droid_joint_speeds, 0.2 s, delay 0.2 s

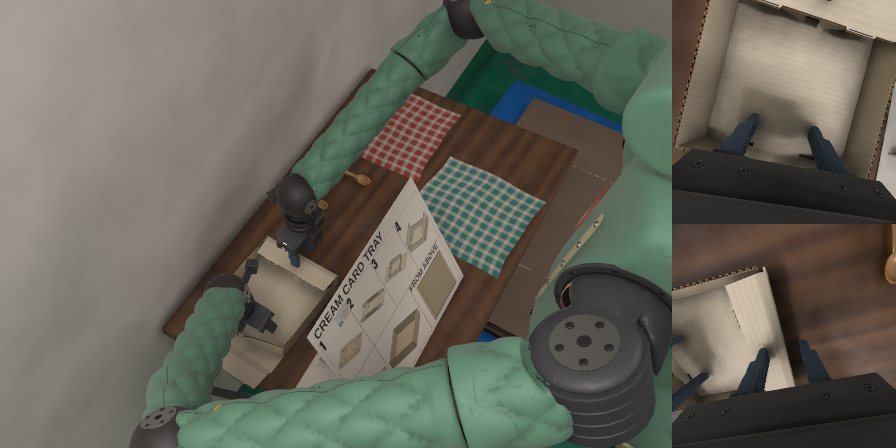R joints 71 32 -110 95 68 -62 77, 696 -94 57, 0 1 -100, -8 -100 -1, 42. L joints 69 33 -113 89 83 -39 -36, 711 77 17, -1 -34 -94, -100 5 -1, 70. Torso joints 935. Base. Camera 136 738 1534, 29 -51 -81, -87 -49 -1

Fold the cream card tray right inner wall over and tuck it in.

[-0.02, -0.01, 0.00, -0.03, -0.01, 0.01, -0.01, 0.62, 0.00, 0.00, 0.00, 0.00, 0.00, 0.00, 0.00, 0.37, 0.000, 0.000, 0.000, 0.00]
